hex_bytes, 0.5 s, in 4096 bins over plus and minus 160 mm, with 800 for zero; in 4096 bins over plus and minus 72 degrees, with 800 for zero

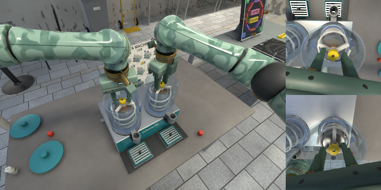R 75 380 397, 0 100 0, 71 0 70, 38. L -75 381 309, 0 100 0, -95 0 -31, 38. Base. Head 0 49. Camera 657, 0 75 66, 100 0 0

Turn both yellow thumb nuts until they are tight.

7FC8098037FB80A614CF07FD8028077FE7FF60ACE3800800800800800
